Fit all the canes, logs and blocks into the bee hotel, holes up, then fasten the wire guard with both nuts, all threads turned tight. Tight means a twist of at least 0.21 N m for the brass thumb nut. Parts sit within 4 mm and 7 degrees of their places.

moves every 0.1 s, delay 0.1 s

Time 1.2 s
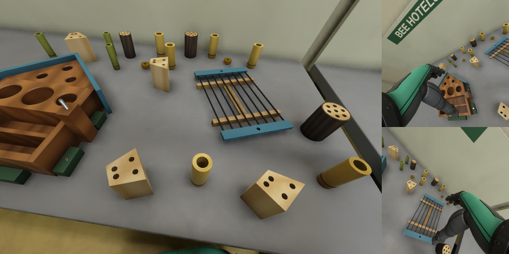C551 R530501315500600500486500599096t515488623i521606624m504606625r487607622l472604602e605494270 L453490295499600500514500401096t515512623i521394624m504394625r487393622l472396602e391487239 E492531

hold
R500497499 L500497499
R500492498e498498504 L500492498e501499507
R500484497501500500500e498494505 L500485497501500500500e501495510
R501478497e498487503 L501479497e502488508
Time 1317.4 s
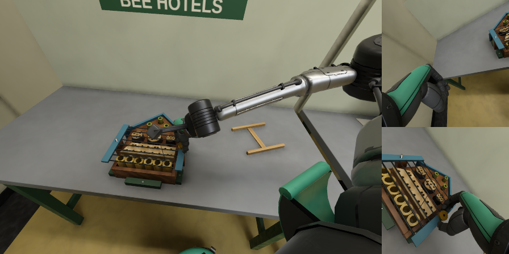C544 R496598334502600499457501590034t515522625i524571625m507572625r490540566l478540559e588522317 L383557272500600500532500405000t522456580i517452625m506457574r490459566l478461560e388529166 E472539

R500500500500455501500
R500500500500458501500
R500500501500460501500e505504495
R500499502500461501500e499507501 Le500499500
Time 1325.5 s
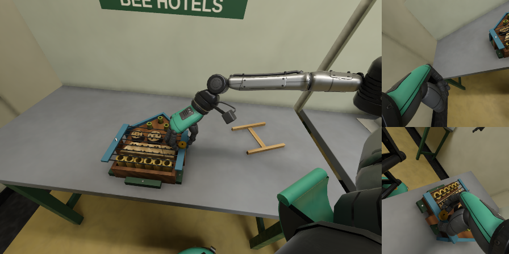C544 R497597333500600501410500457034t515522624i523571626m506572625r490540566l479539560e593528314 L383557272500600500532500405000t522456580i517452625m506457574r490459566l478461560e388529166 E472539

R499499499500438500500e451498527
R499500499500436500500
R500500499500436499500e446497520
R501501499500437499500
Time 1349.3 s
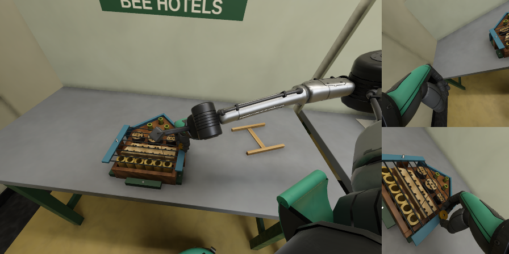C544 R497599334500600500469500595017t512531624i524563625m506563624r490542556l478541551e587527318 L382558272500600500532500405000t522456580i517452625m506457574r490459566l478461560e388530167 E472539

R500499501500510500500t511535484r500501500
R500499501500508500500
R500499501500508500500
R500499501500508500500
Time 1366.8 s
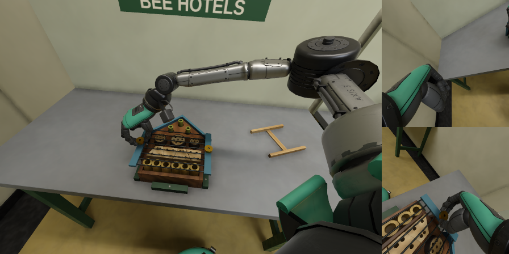C544 R461597336499600503403499475018t514530624i524562625m506565625r490543556l478542551e564527328 L383557272500600500532500405000t522456580i517452625m506457574r490459566l478461560e388530167 E472539

R500501500m499488495
R500500500500502500500
R500501500500513500500e501483498
R500501501500524500500
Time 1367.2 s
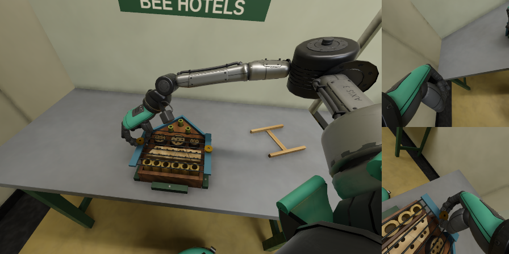C544 R461597336499600503403499475018t514530624i524562625m506565625r490543556l478542551e564527328 L383557272500600500532500405000t522456580i517452625m506457574r490459566l478461560e388530167 E472539

R500500501500530500500
R500501500500532500500e499485498
R500501500500534500500e501503500 Le499502501
R500501501499535500500e501520503
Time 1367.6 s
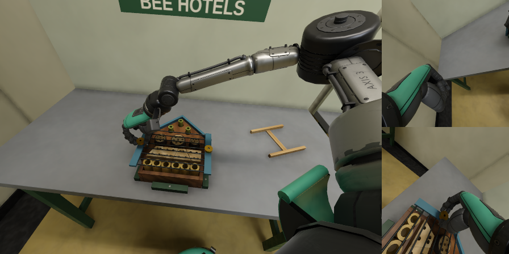C544 R461598336500600503401499513018t514530624i524562625m506565625r490543556l478542551e563517327 L383557272500600500532500405000t522456580i517452625m506457574r490459566l478461560e388530167 E472539

R500501502500537500500e497523504
R501501502500545500500
R501501502500554500500
R501501502500558500500
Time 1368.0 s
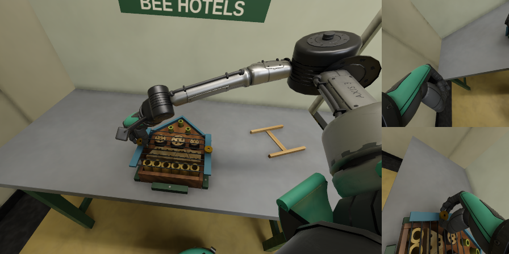C544 R461598336501600502421499561018t514530624i524562626m506565625r490543556l478542551e561525328 L382558273500600500532500405000t522456580i517452625m506457574r490459566l478461560e388530167 E472539

R501501502500558499500e451505504
R502501502499558499500e446502500
R502501502499558499500e446503496
R503501501500558499500
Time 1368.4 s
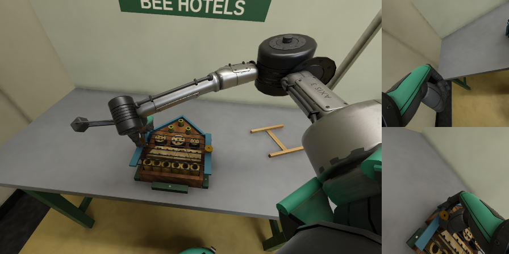C544 R461597337502600501490499599018t515530624i524562626m506564625r490543556l478542551e544527330 L383557272500600499532499405000t522456580i517452625m506457574r490459566l478461560e388530167 E472539

R504502500499558499500e454500490
R504502500499558499500e457490487
R504501500499558499500t500516495i499494498m500492497e463495487
R504502499499558499500t500505499i500499500m500498500e468499487
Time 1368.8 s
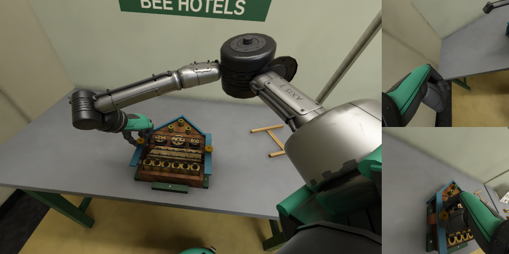C544 R461597337502600499565499576018t516529624i524561625m506563624r490543556l478542551e525526326 L383557272500600500532500405000t522456580i517452625m506457574r490459566l478461560e388530167 E472539

R504502498498553500500t499500500i500501500m500501500e476498489
R503501498498533500500t499500500i500502500m500502500e486497493
R502501499499513500500t500500499i500503500m500503500
Rt501500499i500503500m500504500
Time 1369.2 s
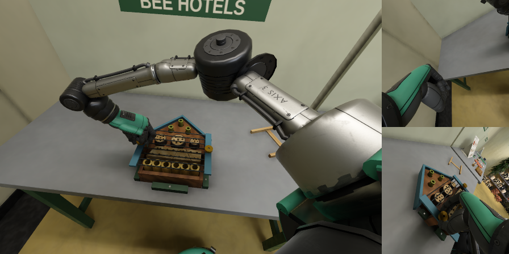C544 R462598337502600498598499518023t515525625i524563626m506564625r490543556l478542551e515526321 L383557272500600500532500405000t522456580i517452625m506457574r490459566l478461560e388530167 E472539

Rt501497499i500508500m500506500r500499502l500499501
Rm500504501r500497503l501498503
Rt500498500i500504500r500498507l501498506
R499499499i500502500m500501500r500500505l500499504
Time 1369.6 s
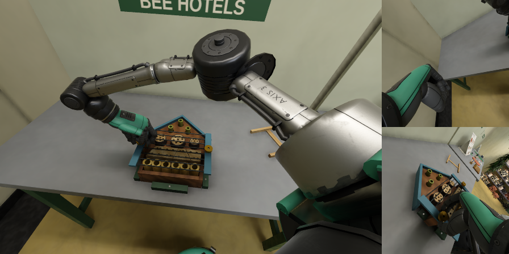C544 R462598337502600498599499516032t515522624i524570626m506570625r490542558l478541552e514526321 L383557272500600500532500405000t522456580i517452625m506457574r490459566l478461560e388530167 E472539

R498498500501500501500r500500503
R498497500503495502500t500501500m500501500r500500502l500500502
R499498501502473502500r500500502
R500499501501450501500r500500502e519480506
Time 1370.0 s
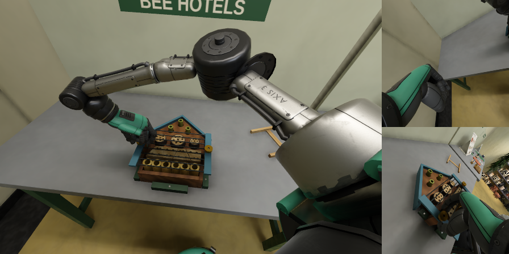C544 R461597337500600499598500519035t515522624i524572626m506571625r490541563l478540557e515525321 L383557272500600500532500405000t522456580i517452625m506457574r490459566l478461560e388530167 E472539

R500499500501438500500r500500502l501500501
R500499499501437500500l501500501e534476508
R500499499501437500500r500499501
R500499500500437500500r500499501l500499501e546481507
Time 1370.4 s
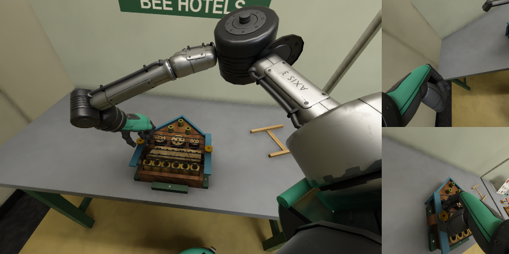C544 R461597337500600500557500582034t515522624i524572626m506571625r490541565l479540558e525517324 L383557272500600500532500405000t522456580i517452625m506457574r490459566l478461560e388530167 E472539

R500499500500437500500
R501499500500437500500e553490503
R502501499500437500500
R501499500500439501500e548499498
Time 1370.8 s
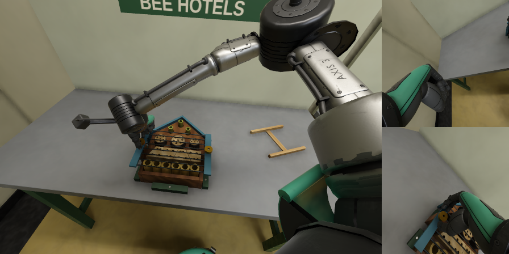C544 R461598337501600500472501596034t515522624i524572626m506571625r490540566l478539559e544512327 L382558272500600500532500405000t522456580i517452625m506457574r490459566l478461560e388530167 E472539

R500499500500449501500
R500499500500460501500e514491495
R500500500500466500500
R500499501500468500500
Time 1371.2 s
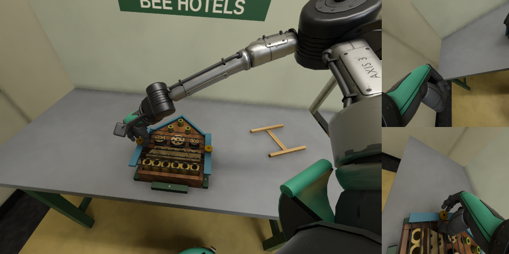C544 R461597336501600500415501552034t515522624i524572626m506571625r490540566l478539559e558509325 L383557272500600500532500405000t522456580i517452625m506457574r490459566l478461560e388530166 E472539

R499499502500470501500e509513503
R500499502500471501500e516532507
R501501501500472500500e515544508
R502501500500471500500
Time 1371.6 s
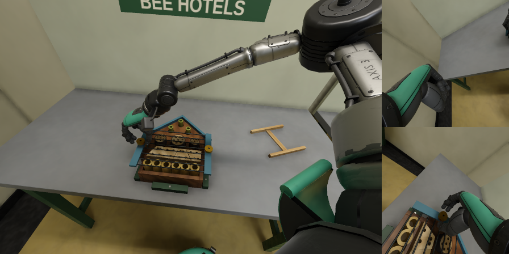C544 R461597337500600500401500512034t515522624i524572626m506571625r490540566l478539559e561513326 L383557272500600500532500405000t522456580i517452625m506457574r490459566l478461560e388530167 E472539

R501500500500465500500
R500498500501458500500
R500500498500452500500
R500501499500446500500e463519504
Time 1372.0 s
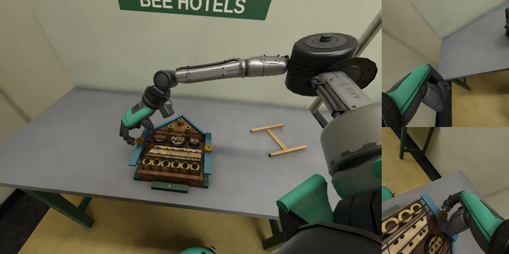C544 R462596336501600500407501464034t515522624i524572626m506571625r490540566l478539559e561527328 L383556272500600500532500405000t522456580i517452625m506457574r490459566l478461560e388530167 E472539

R500501499500440500500
R500500499500436500500e440508498
R500501498500435500500
R500500499501436500500e438500489
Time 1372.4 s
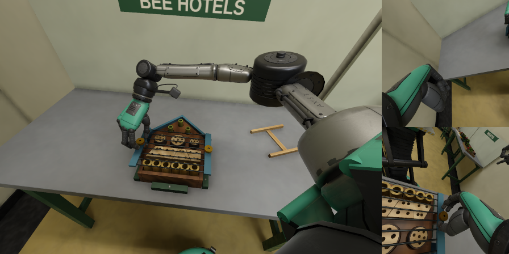C544 R462597336500600500462500408034t515522624i524572626m506571625r490540566l478539559e542535329 L383557272500600500532500405000t522456580i517452625m506457574r490459566l478461560e388530167 E472539

R500500500501442500500t500502500i500496500m500496500
R501499501502463499500t500504500i500494500m500495500
Rm500495500
R501500501t499499500i500494500m500495500
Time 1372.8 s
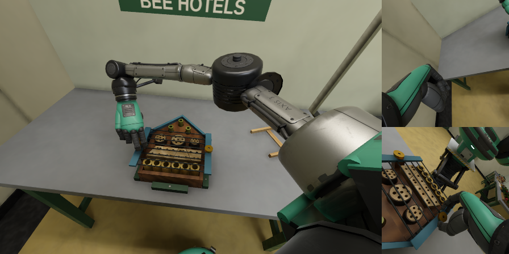C544 R462597336499600499535499406030t516523624i524568626m506568625r490540566l478539559e523535325 L383557272500600500532500405000t522456580i517452625m506457574r490459566l478461560e388530167 E472539

Ri500494500m500495500
Ri500494500m500495500
Ri500494500m500495500
Ri500494500m500494500
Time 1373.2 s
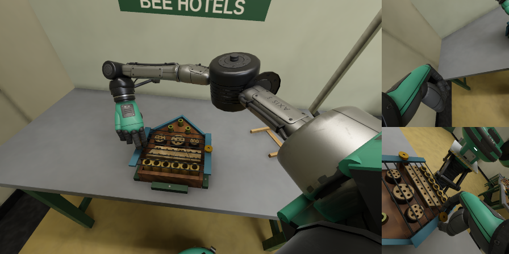C544 R462597336500600500537500407024t515522624i524561626m506562626r490540566l478539559e522535325 L383557272500600500532500405000t522456580i517452625m506457574r490459566l478461560e388530167 E472539

Rt500502500i500498499m500499499
R500500501500500500500t501508499i499496498m500496498r500500499
R500500501t501516497i498493497m499493496r500500497l501501498
Rt502522494i497489496m499489495
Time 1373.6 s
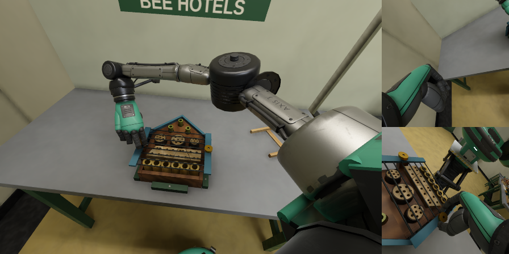C544 R462597336500600500537500407021t515523624i524559625m506561626r490540566l478539559e522535325 L383557272500600500532500405000t522456580i517452625m506457574r490459566l478461560e388530167 E472539

R500499500500505500500t502520494r500500497l501501497
R500500500500527500500t502521494i498488496m500488495r500500497e521499507
R500500500500549500500r500500497l500500498
R500499501500562500500t501520494r500500497l500500498e559498512
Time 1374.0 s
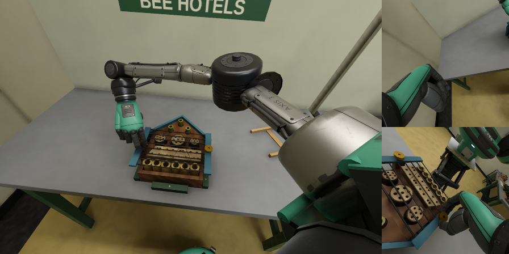C544 R462597336500600500524500403018t515526624i524558625m506560625r490540562l479540556e525535326 L383557272500600500532500405000t522456580i517452625m506457574r490459566l478461560e388530167 E472539

R500499502500564501500r500500497l500500498
R501499503500564501500e562491504
R501499503500563501500t503520494m499487494r500501497l500501498
R501499502500558501500e545482496
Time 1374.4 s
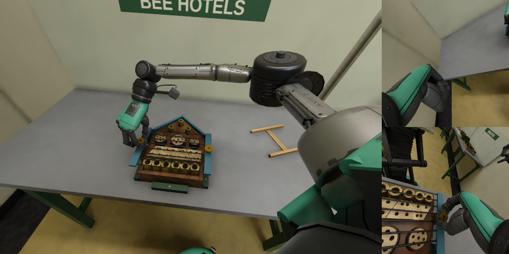C544 R461597336501600501441501419018t514526624i525558626m507561626r490540559l479540554e548533330 L383557272500600500532500405000t522456580i517452625m506457574r490459566l478461560e388530167 E472539

R502499502500552501500e533475494
R502499502500545501500t504519495m498486494r499501499l500501498e518467494
R502499502500539501500
R502499502500534500500
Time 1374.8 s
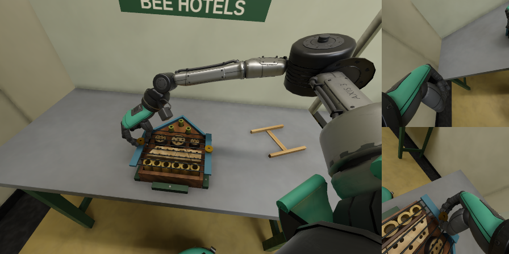C544 R461597336501600500402501480018t514527624i525558626m507562626r490541557l478541552e562524328 L383557272500600500532500405000t522456580i517452625m506457574r490459566l478461560e388530167 E472539

R503499501500532500500r500502499e500480496
R503500500500533499500e503499499 Le500499499
R503500500500537499500e505519503 Le500499499
R502500501501541500500e501530505
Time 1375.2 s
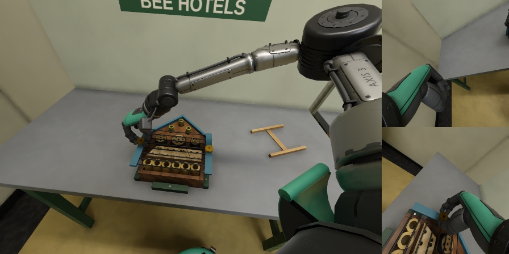C544 R461597336500600499404501527018t515527624i525558626m505561626r490543556l478542551e563516327 L383557272500600500532500405000t522456580i517452625m506457574r490459566l478461560e388530167 E472539

R502500502501546500500
R502500501500553499500
R502500501500560499500
R502500500501564499500
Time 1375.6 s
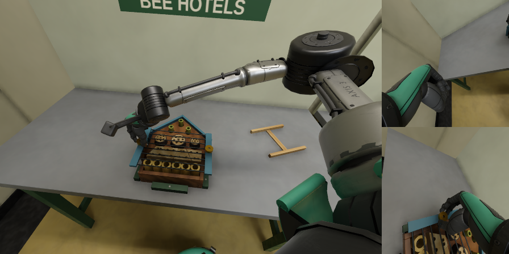C544 R461597337500600499438501579018t516527624i525558626m505561626r490543556l478542551e559525329 L383557272500600500532500405000t522456580i517452625m506457574r490459566l478461560e388530167 E472539

R501500500501565499500t500519494i497487495m500487494e440504499
R501500499500565499500e442503495
R501500499500564499500e445504491
R501501497499564498500e448496487
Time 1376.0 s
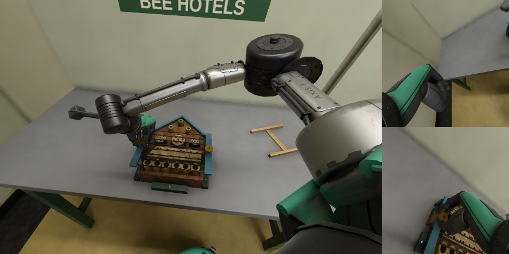C544 R461597338499600500523501597018t515526624i524557625m506560626r490543556l478542551e537527329 L383557272500600500532500405000t522456580i517452625m506457574r490459566l478461560e388530167 E472539

R500500497499564498500t501513497i498494498m500492497e452489484
R499500497499564499500t501502500i500499500m500499500e459494484
R498500497500555499500t500499500i500501500m500501500e471502487
R498500498500532499500t501498500i500501500
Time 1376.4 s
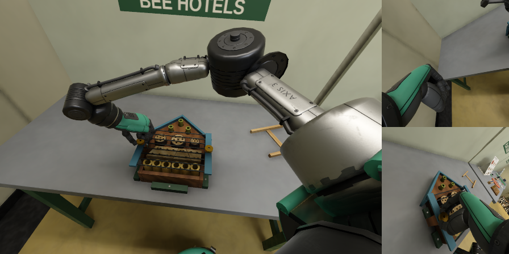C544 R462597338500600500590500543019t514526624i524558626m506562626r490543556l478542551e519525323 L383557272500600500532499405000t522456580i517452625m506457574r490459566l478461560e388530167 E472539

Rt501497500i500501499m500500499
Rt500496500i500502499m500500499
Rt500493500i500510499m500507499r500498502l500499502
Rt500497500i500513499m500508498r500499504l500499503
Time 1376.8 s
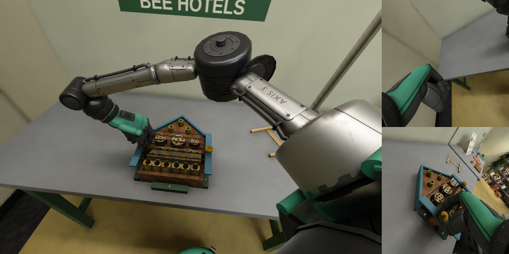C544 R461597337500600500599500516025t515523624i525561625m506565626r490543556l478542551e515526321 L383557272500600500532500405000t522456580i517452625m506457574r490459566l478461560e388530166 E472539

Rt501500500i498511500r500497504l501497504
Rt501503500i499504500m500502500r500499506l501499505
Ri499499500r500499503
R500499500500491501500i500498500r500500502l500500503
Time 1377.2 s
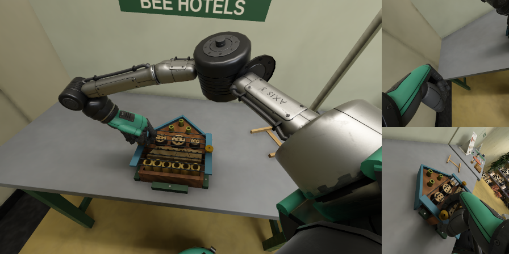C544 R461597337500600500599500516037t515521624i524573625m506573625r490540561l479539555e515527321 L383557272500600500532500405000t522456580i517452625m506457574r490459566l478461560e388530167 E472539

R500499500500468501500m500499500r500500502
R501499500500447500500l500500502e521480507
R501500500501438500500r500500502
R501499500501437500500r500500502e535476508
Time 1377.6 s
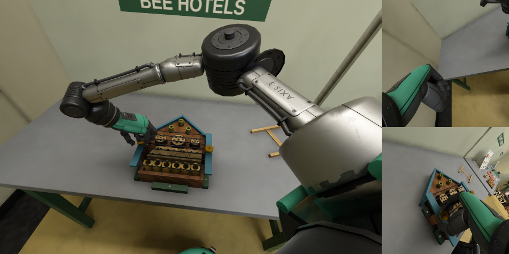C544 R461597337500600500585500553034t515522624i524571625m506572625r490540564l478539558e519523323 L383557272500600500532500405000t522456580i517452625m506457574r490459566l478461560e388530167 E472539

R500499500501437500500
R500499500500436500500e546482506
R500500499500436500500
R501499499501437500500e555493503
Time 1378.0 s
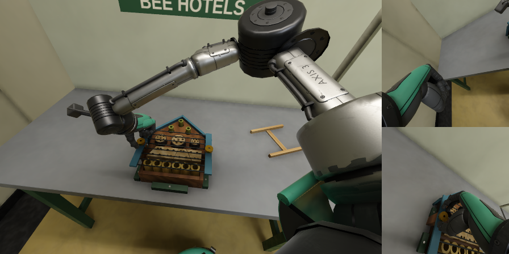C544 R461598337500600500511500599034t515522624i524571625m506572625r490540566l478539559e535514326 L383557272500600500532500405000t522456580i517452625m506457574r490459566l478461560e388530167 E472539

R501499499501437500500
R501499500500441500500e544497497
R501500501500451501500e528493495
R500500501500461501500
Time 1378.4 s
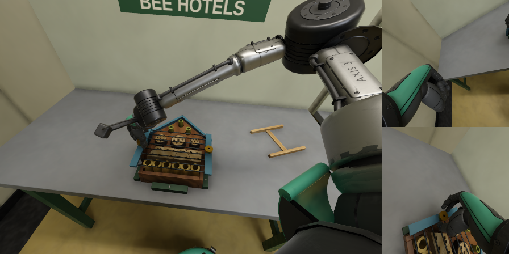C544 R461598336501600500431501572034t515522624i524571625m506572625r490540566l478540559e555513327 L382557272500600500532500405000t522456580i517452625m506457574r490459566l478461560e388530167 E472539

R500500501499466500500
R499499501499468500500
R499498502500469501500e510516503
R500500501501470501500e515536507 Le499502501
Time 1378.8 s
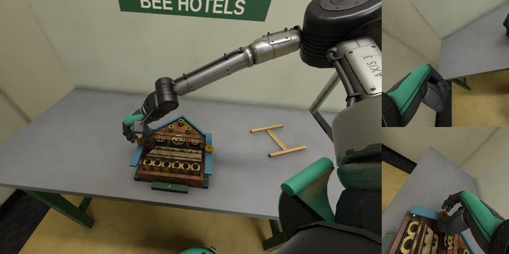C544 R461597336501600499404501528034t515522624i524571625m506572625r490540566l478540559e559509325 L383557272500600500532500405000t522456580i517452625m506457574r490459566l478461560e388530167 E472539

R502501500500470500500e514544507
R502499500500468500500
R501500500500461500500
R500500499500455500500
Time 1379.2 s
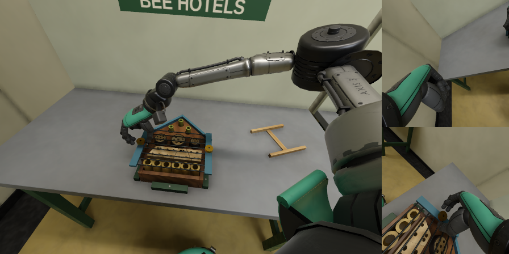C544 R461597336501600500401500486034t515522624i524571625m506572625r490540566l478540559e563524327 L383557272500600500532500405000t522456580i517452625m506457574r490459566l478461560e388530166 E472539

R499501499500449500500
R500500499501442500500e455515504
R500500499501438500500
R500500499500436500500e437505496
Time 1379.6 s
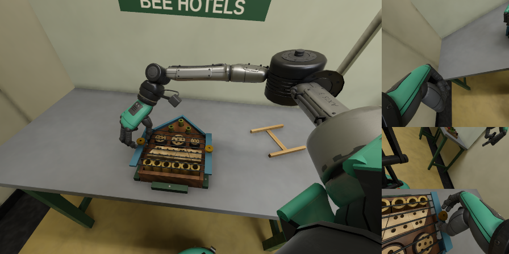C544 R462597336501600500433500425034t515522624i524571625m506572625r490540566l478540559e552533330 L383557272500600500532500405000t522456580i517452625m506457574r490459566l478461560e388530167 E472539

R500501499500436500500
R500500499501436500500i500501500e438499487
R501500499501451499500t500504500i500496500m500495500
R501499500502475499500
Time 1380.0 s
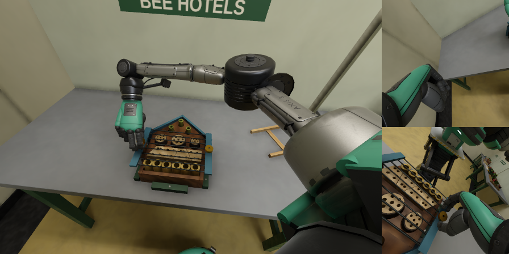C544 R462598336499600499516499401034t515522624i524572625m506572625r490540566l478540559e528536327 L383557272500600500532500405000t522456580i517452625m506457574r490459566l478461560e388530167 E472539

Rt500501500m500495500
Rt500499500i500496500m500495500
Rm500495500
Ri500496500m500495500
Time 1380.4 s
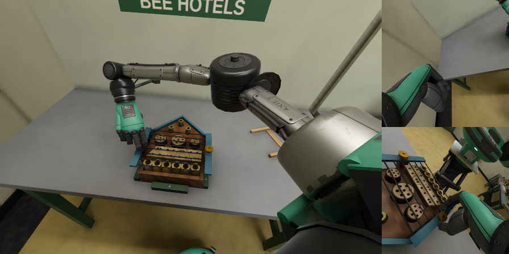C544 R462597336499600500537500407028t515523624i524567625m506566625r490540566l478540559e522535325 L383557272500600500532500405000t522456580i517452625m506457574r490459566l478461560e388530167 E472539

R499500500500500499500i500496500m500495500
Rt500499500i500496500m500495500
Ri500496500m500500499
Ri500496500m500501499
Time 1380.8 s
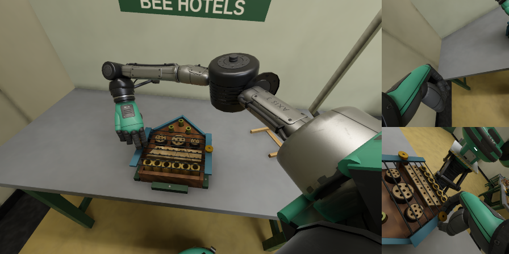C544 R462597336500600500537500407024t515523624i524562625m506561626r490540566l478540559e522535325 L383557272500600500532500405000t522456580i517452625m506457574r490459566l478461560e388530167 E472539

Rt500502500i499500500m500498499
Rt500511498i499497499m500493498r500500499l501500499
Rt501519495i498493497m500489496r500500497l501500497
Rt501518495i499492497
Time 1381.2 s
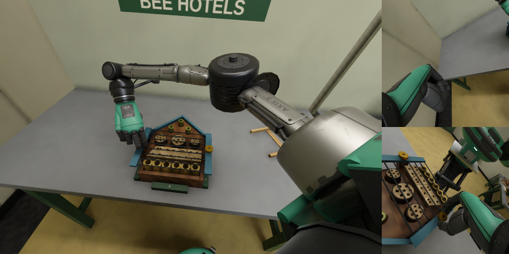C544 R462597336500600500537500407021t515525624i524561625m506561625r490540565l479540559e522535325 L383557272500600500532500405000t522456580i517452625m506457574r490459566l478461560e388530167 E472539

R500500501500516500500m499489496r500500497
R500499501500540500500r500500497l500500498e535500510
R500499501500557500500t501517495i498492497m499488495l500500498
R500499501500563501500t501519495i498491497m499487494r500500497l500501498e562496511
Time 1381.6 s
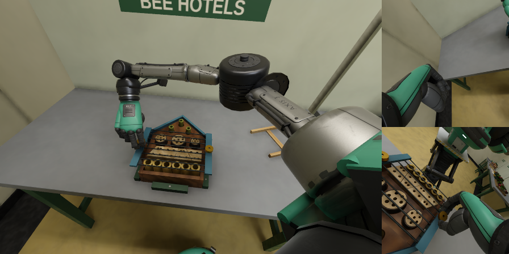C544 R462598336501600500504500400019t515526624i524560625m506561626r490540561l479540555e528535327 L383557272500600500532500405000t522456580i517452625m506457574r490459566l478461560e388530167 E472539

R501499502500564501500r500500497l501501498
R501499502500565501500l500501498e563488501
R501499502499561501500t502518495r500501498l500501498
R501499501499554501500
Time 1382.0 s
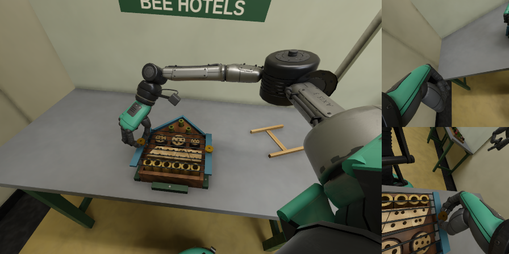C544 R461598336501600501425501434019t515527624i523561625m505561626r490540558l479541553e551533330 L383557272500600500532500405000t522456580i517452625m506457574r490459566l478461560e388530167 E472539

R501499501500549501500e526470494
R501499501500543500500r499501499l500501499
R501499501500537501500
R501499500500534500500e501476496
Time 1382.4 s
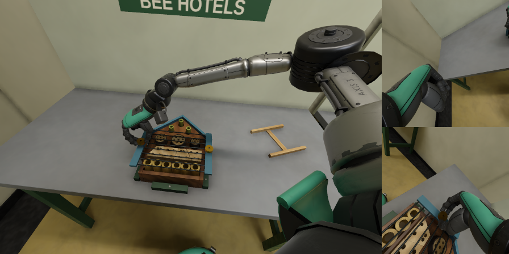C544 R461598337501600500400501494019t516527624i524561625m505561626r490541557l478542552e563523328 L383557272500600500532500405000t522456580i517452625m506457574r490459566l478461560e388530167 E472539

R502499499500533500500t500518495r500501499e502492499
R502500499500536500500e504511501 Le500500500
R501500500500540500500e503527504
R501499500500544500500e493527505
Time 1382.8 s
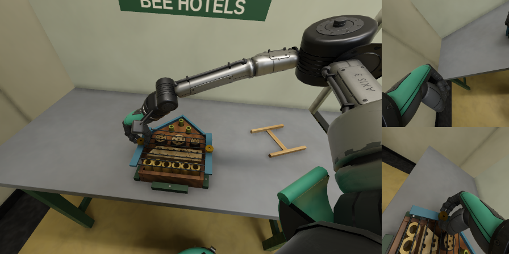C544 R461598336500600500409500541019t515527624i523561625m505561626r490542556l478542551e564519327 L383557272500600499532499405000t522456580i517452625m506457574r490459566l478461560e388530167 E472539

R501499500500552500500
R501500500500559500500
R501500500500563500500e448506504
R501500499500564499500e442504501
